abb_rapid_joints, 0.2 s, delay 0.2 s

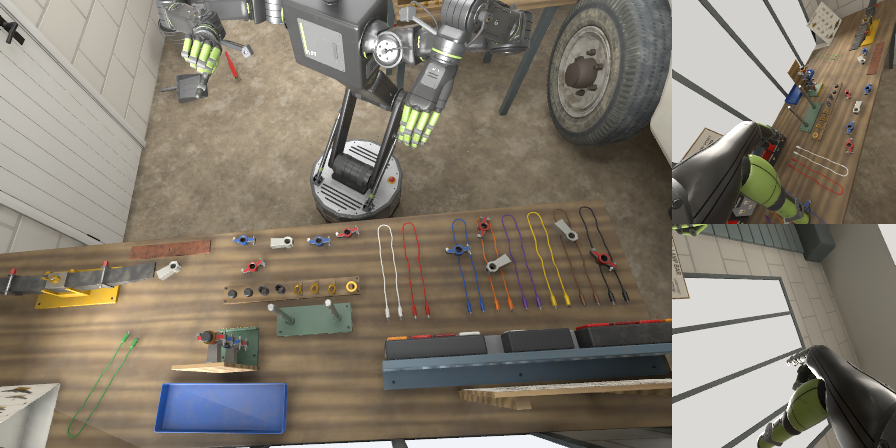R joints 107 40 -77 113 17 -34 47, 528 9 597, 91 34 -24, -4 64 77, 72, tips 15 -12 123, 15 106 124, 7 44 75, -10 40 66, -21 39 60. L joints 26 112 17 99 112 -92 15, 328 442 516, 0 0 -100, -100 0 0, 96, tips 15 12 123, 21 -106 124, 4 -106 125, -13 -107 122, -28 -104 102. Torso joints 446. Base. Camera 835 646 1167, -28 -31 -91, -55 83 -11
T_ROB_R: MoveAbsJ [106.6,39.5,-76.6,113.1,17.3,-33.7,46.6], vmax, fine, tool0;
T_ROB_R: g_MoveTo 72.0;
T_ROB_R: Set_thumb [15.1,-12.3,123.0];
T_ROB_R: Set_index [15.4,105.5,123.8];
T_ROB_R: Set_middle [6.5,43.9,74.8];
T_ROB_R: Set_ring [-10.0,40.0,66.4];
T_ROB_R: Set_little [-21.0,39.4,59.9];
T_ROB_L: MoveAbsJ [26.1,112.2,17.2,98.7,112.3,-91.8,14.5], vmax, fine, tool0;
T_ROB_L: g_MoveTo 96.0;
T_ROB_L: Set_thumb [15.0,12.0,123.1];
T_ROB_L: Set_index [21.1,-105.6,124.2];
T_ROB_L: Set_middle [4.0,-106.2,125.3];
T_ROB_L: Set_ring [-12.6,-106.9,121.5];
T_ROB_L: Set_little [-28.2,-104.4,102.2];
Set_torso [446.4];
Set_base [0.0,0.0,0.0];

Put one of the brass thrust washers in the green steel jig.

T_ROB_R: MoveAbsJ [100.1,44.5,-74.9,117.1,34.7,-58.9,74.0], vmax, fine, tool0;
T_ROB_R: Set_thumb [14.9,-12.0,123.1];
T_ROB_R: Set_index [15.7,105.6,124.2];
T_ROB_R: Set_middle [6.3,43.6,75.0];
T_ROB_R: Set_ring [-10.1,40.0,66.3];
T_ROB_R: Set_little [-20.6,39.2,60.4];
T_ROB_L: MoveAbsJ [26.0,112.2,17.2,98.6,112.4,-91.8,14.4], vmax, fine, tool0;
